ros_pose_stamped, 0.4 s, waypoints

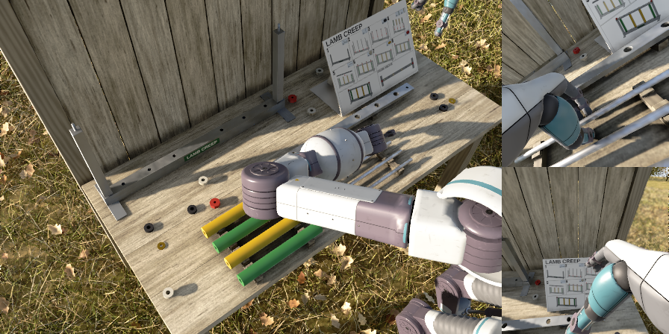R 638 -362 432, 19 42 -89, 91 -42 0, 119, tips 21 -14 152, 30 130 154, 6 130 154. L 615 -26 21, -1 0 -100, -100 6 1, 25, tips 21 -35 153, 33 -81 154, 9 -80 154. Base. Camera -1 826 1326, 49 -36 -80, -63 -78 -4
right_pose: {position: {x: 0.6376, y: -0.3619, z: 0.4318}, orientation: {x: -0.818, y: -0.523, z: -0.201, w: 0.131}}
right_gripper: {position: 0.1190}
right_thumb: {thumb_x: 0.0214, thumb_y: -0.0137, thumb_z: 0.1519}
right_index: {index_x: 0.0299, index_y: 0.1297, index_z: 0.1536}
right_middle: {middle_x: 0.0058, middle_y: 0.1303, middle_z: 0.1545}
left_pose: {position: {x: 0.6149, y: -0.0264, z: 0.0209}, orientation: {x: 0.687, y: -0.727, z: -0.003, w: 0.003}}
left_gripper: {position: 0.0250}
left_thumb: {thumb_x: 0.0212, thumb_y: -0.0352, thumb_z: 0.1533}
left_index: {index_x: 0.0335, index_y: -0.0807, index_z: 0.1544}
left_middle: {middle_x: 0.0087, middle_y: -0.0804, middle_z: 0.1541}
base: {forward: 0.0000, left: 0.0000, turn_left: 0.000}

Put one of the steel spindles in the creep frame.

right_pose: {position: {x: 0.6375, y: -0.3620, z: 0.4318}, orientation: {x: -0.818, y: -0.523, z: -0.201, w: 0.131}}
right_thumb: {thumb_x: 0.0212, thumb_y: -0.0135, thumb_z: 0.1519}
right_index: {index_x: 0.0300, index_y: 0.1295, index_z: 0.1536}
right_middle: {middle_x: 0.0057, middle_y: 0.1302, middle_z: 0.1545}
left_pose: {position: {x: 0.6139, y: -0.0275, z: 0.0248}, orientation: {x: 0.687, y: -0.727, z: -0.002, w: 0.003}}
left_gripper: {position: 0.0184}
left_thumb: {thumb_x: 0.0212, thumb_y: -0.0397, thumb_z: 0.1533}
left_index: {index_x: 0.0335, index_y: -0.0772, index_z: 0.1544}
left_middle: {middle_x: 0.0087, middle_y: -0.0769, middle_z: 0.1541}
